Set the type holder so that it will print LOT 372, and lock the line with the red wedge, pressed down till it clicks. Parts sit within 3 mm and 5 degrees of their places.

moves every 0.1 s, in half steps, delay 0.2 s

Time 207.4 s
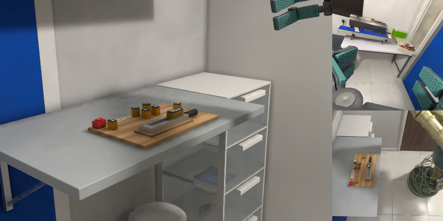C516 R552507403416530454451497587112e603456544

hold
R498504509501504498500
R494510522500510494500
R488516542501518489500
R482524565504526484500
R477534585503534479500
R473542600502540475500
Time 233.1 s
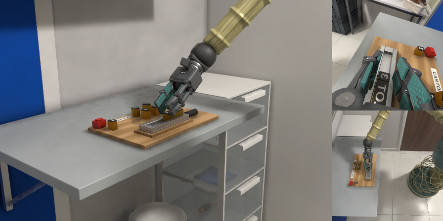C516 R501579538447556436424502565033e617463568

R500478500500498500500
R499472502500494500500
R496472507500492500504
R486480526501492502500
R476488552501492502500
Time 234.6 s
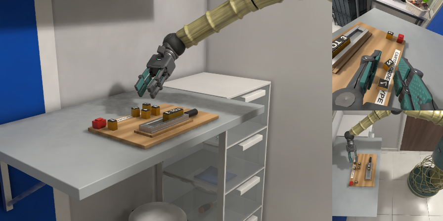C516 R484574575457555428414501551037e605489567

hold
hold
hold
hold
R500498500
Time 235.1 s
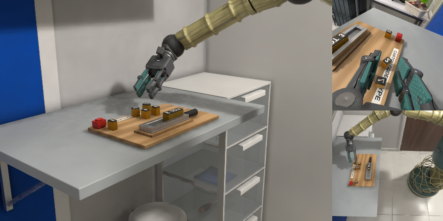C516 R483575576457554428414500551037e604492568

hold
R501498498
R501498498
hold
hold
R499512498500502500500
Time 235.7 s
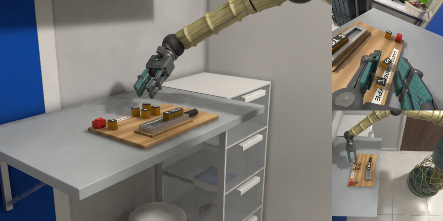C516 R483574576457554428414500551037e605491568

R501526498
R501532498500502500500
R499528498
R499518498
R499510498
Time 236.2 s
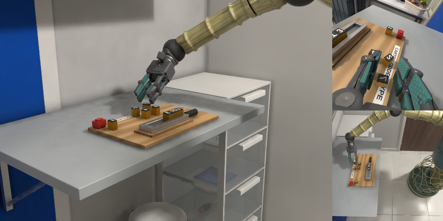C516 R483580576456554428415500552037e604493568

hold
hold
R500498500500500500463
hold
R502500499
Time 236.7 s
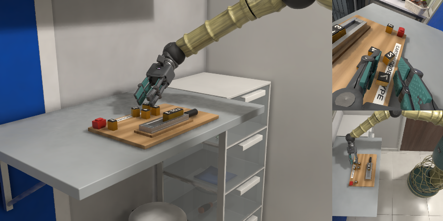C516 R483582575456554428415500553037e604495568

hold
hold
hold
hold
R500472500
R500440500501502498500
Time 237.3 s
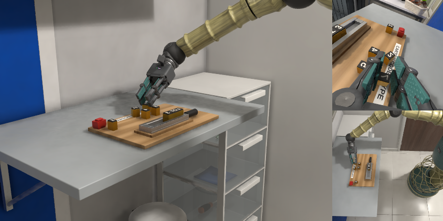C516 R484582575456554428415500553023e604495569

R501418498502504499500
R503418489
R507442473500504500500
R514468453500506500500
R523486430
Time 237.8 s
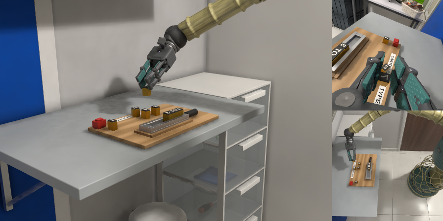C516 R484565574454555430416500555023e607483568

R529492416500504500500e521432484
R533498406499506498500
R535500404499506498500
R533500406500504500500
R530500418500504500500
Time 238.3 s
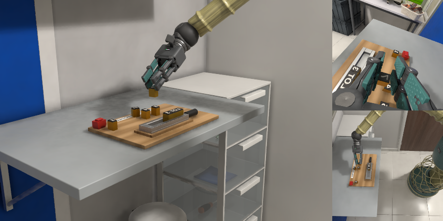C516 R491563552450554433420500560023e614464565

R522510434499504498500
R516522452499504498500
R507536473500504500500
R502542493500504500500
R502538499
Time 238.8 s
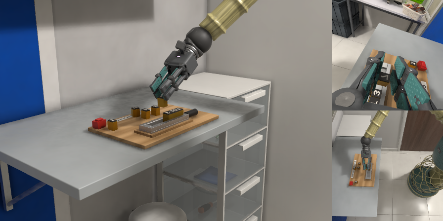C516 R497566534447555435423500563023e618456563

R500526500500502500500
R499512498
hold
hold
R502506501499498502500
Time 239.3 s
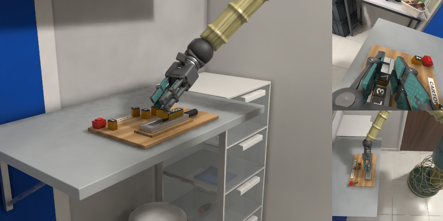C516 R497574534446555436424500565023e617461566

R505514503
R505518505499500502500
R503518505
R503512503
R502508501
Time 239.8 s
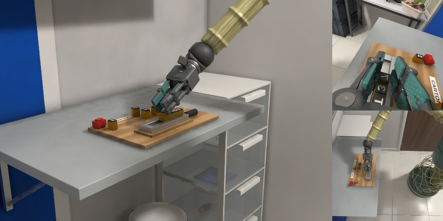C516 R498577535445553435423499564023e617464568

hold
hold
hold
R502500501500500500510
hold
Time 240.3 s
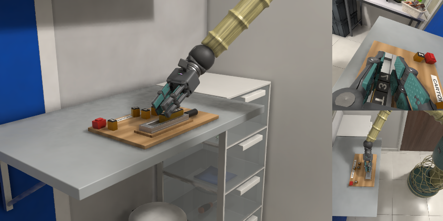C516 R498578535445553435423499564023e617466569

hold
hold
R499494498501504498500
R500482500501510498500
R498474501502522499500
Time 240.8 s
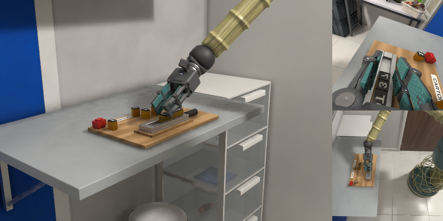C516 R499578535445553436424500565033e617466570

R495470503503536497500
R494474508503540497504e539480521
R490484511501538498500
R489494513501536498500e539532552
R489498511501534498500e551578582
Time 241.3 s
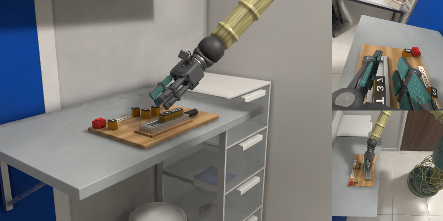C516 R497572536431556454444499583036e624460572

R490498511501528498500e563626605
R493500514499522496500e556638593
R489496522500522500500e540620566
R490498515500522500500e520586536
R489496511500524500500
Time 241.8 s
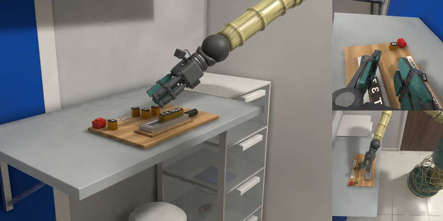C516 R495572539423559474468500595037e637482592

R482500519500534500500
R474502534499548498500
R468502542499556498500
R467500540500558500500
R468500535502558501500
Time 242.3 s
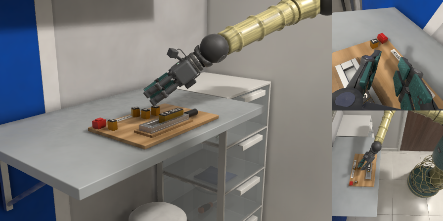C516 R490572547420560501502500600037e639502598

R467500538502558501500
R469502537501558502500
R470502535503558503500
R475504529505560503500
R478508525505558503500
